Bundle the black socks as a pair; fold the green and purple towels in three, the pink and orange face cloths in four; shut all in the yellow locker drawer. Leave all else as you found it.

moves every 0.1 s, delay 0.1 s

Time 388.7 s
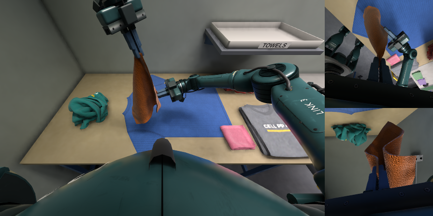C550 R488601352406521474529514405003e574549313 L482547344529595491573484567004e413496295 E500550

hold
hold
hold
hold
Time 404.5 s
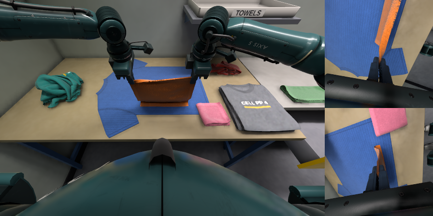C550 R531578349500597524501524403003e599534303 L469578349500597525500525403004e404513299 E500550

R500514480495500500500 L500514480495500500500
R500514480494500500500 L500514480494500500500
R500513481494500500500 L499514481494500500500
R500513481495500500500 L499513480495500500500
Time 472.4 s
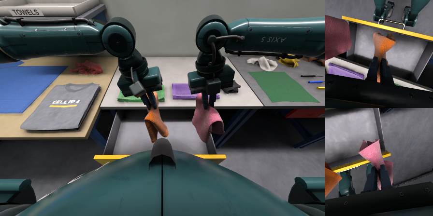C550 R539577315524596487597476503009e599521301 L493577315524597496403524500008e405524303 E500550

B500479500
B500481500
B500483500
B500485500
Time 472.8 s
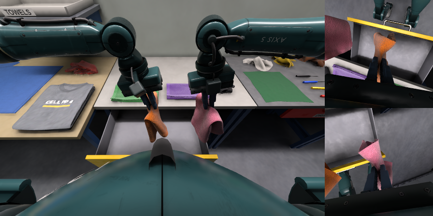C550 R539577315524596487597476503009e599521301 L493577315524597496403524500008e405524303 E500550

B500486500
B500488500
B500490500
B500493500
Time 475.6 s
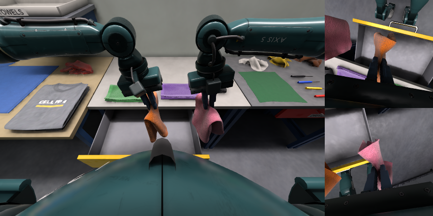C550 R539577315524596487597476503009e599521301 L493577315524597496403524500008e405524303 E500550

hold
hold
hold
hold
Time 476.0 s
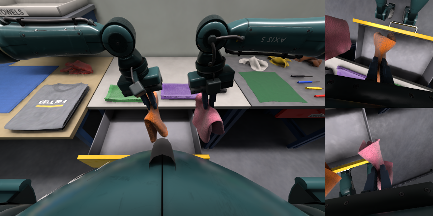C550 R539577315524596487597476503009e599521301 L493577315524597496403524500008e405524303 E500550

hold
hold
R493513501 L493512501
R487525503 L487525503
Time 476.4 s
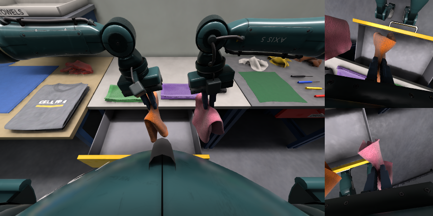C550 R539577315524596488597476503009e599521301 L493577315524597496403524500008e405524303 E500550

R484532504 L484532504
R485531504 L485532504
R487531503501500500500 L487531503
R488531503 L488531502500499500500e491512495
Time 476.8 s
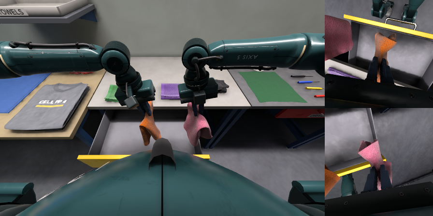C550 R533590317524596487597476503009e593527306 L486590317524597496403524500008e400530302 E500550

R490531502 L491530502
R493531501 L493530501
R496531501 L495530501
R496531501 L496531500
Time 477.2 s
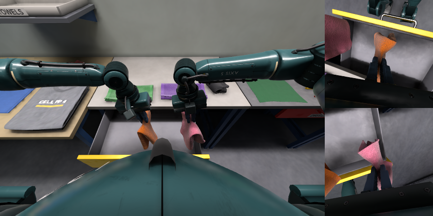C550 R530603317524596488597476503009e589534309 L483603317524597496403524499008e398536300 E500550

R497532500e492513504 L498532500
R498532500 L498532500
R499531500 L499531500e503513501
R498530499 L498530500
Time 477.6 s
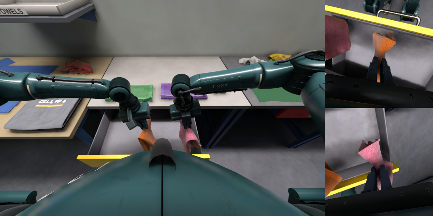C550 R529616318524596488597476503009e586539310 L481616317524597496403524499008e398543300 E500550

R498527500 L498528500
R497525500 L497526500
R496522500500500499500 L497521501
R495519500 L495518500501500499500
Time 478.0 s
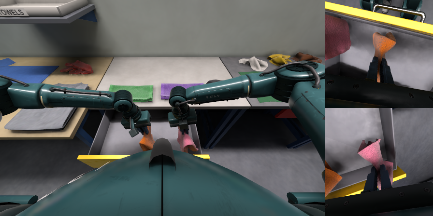C550 R527628317524596488597476503009e583546310 L481628317524597496403524499008e399549300 E500550

R494516500500500499500 L494516500
R493514500500500499500 L493514500500500498500
R492511500500500498500 L492511500
R491508500 L490508500500500498500
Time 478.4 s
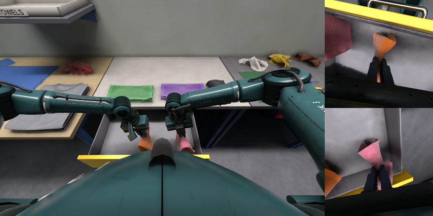C550 R525635317526596488597474503009e579551311 L478635317526597496403526499008e398552299 E500550

R490505500500500498500 L490505500500500498500
R489504500501500498500 L489504500500500497500
R487503500500500498500 L488504500
R487503500500500498500 L487503500500499498500
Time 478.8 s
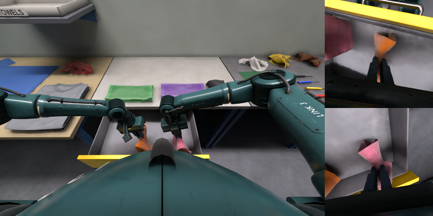C550 R520637317528595488596472504009e573553312 L473637317528596497404528499008e394553296 E500550

R487503499500500498500 L488503500500500498500
R488504499500500498500 L487504500500500498500
R488505500500500497500 L487505500500500498500
R489506500 L489505500500500497500
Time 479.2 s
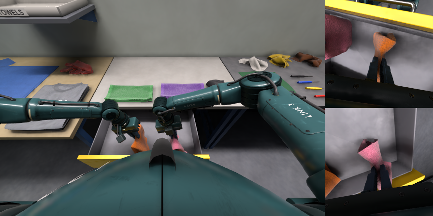C550 R515638317531594488595470504009e567555313 L468638317531595497405531499008e390553292 E500550

R489506500500500498500 L489506500
R490506500500500498500 L489506500500500498500e494498494
R489506500500499498500 L489507500500500498500
R489507500500499498500 L489507500500500498500
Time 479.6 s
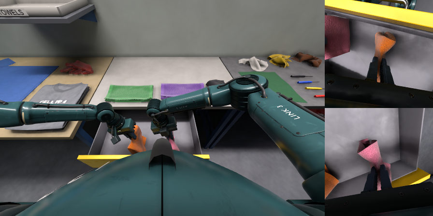C550 R511641317533594488594467504009e560557313 L463641317533594497406533499008e387554288 E500550

R490507500500500498500 L490507500500500498500
R491507500500500498500 L491507500500500498500
R494505500 L494504500
R497501500501500499500
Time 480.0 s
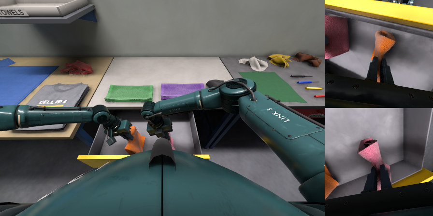C550 R506644317535593488594465505009e554560312 L459644317535593496407535499008e385554286 E500550

L500500500
hold
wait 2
R501500500 L500500500500500499500
hold
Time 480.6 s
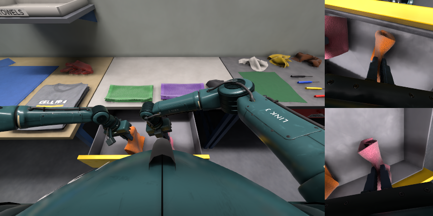C550 R506644317536593489593465504009e553560312 L459644317535593496406535499008e384554285 E500550

R501500500
hold
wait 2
R496504500499500499500 L497503500
R492507500499500498500 L493506500500500498500
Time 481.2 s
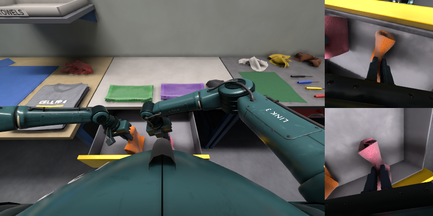C550 R506644317536593489593465504009e554560312 L459644317536593496407536499008e384554285 E500550

R490509500 L490508500
R491509500501500498500 L491508500501500498500
R492509500 L492509500501500498500
R492509500500499498500 L491509500
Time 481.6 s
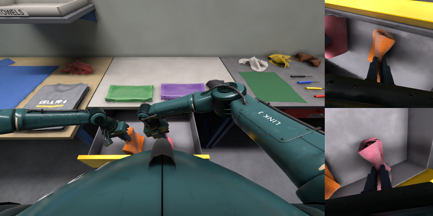C550 R503647317538592488593463504009e548563311 L456647317538593497407538499008e383555283 E500550

R491509500 L491508500500499498500
R491508499500500498500 L492508500
R492508500500500498500 L493508500500500498500
R492508500500500498500 L493507500
